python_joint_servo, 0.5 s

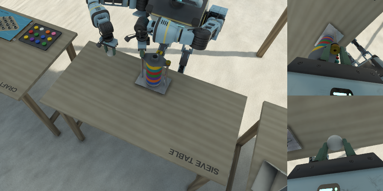R joints 140 69 -109 122 96 -87 52, 424 -331 135, 0 -1 -100, 0 -100 1, 48. L joints 142 -1 -90 82 112 -93 19, 444 -85 260, 0 0 -100, -90 -44 0, 29. Torso joints 367. Base. Camera 1266 298 1241, -48 -21 -85, -42 91 1
right.servo_j([2.445, 1.205, -1.896, 2.135, 1.674, -1.515, 0.904])
right.gripper.move(0.048)
left.servo_j([2.473, -0.016, -1.566, 1.423, 1.950, -1.621, 0.337])
left.gripper.move(0.029)
torso.move(0.367)
base.move(0.000, 0.000, 0.000)

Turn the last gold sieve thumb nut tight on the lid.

right.servo_j([2.447, 1.206, -1.895, 2.138, 1.674, -1.516, 0.905])
right.gripper.move(0.038)
left.servo_j([2.387, -0.019, -1.457, 1.442, 1.853, -1.709, -0.718])
left.gripper.move(0.000)
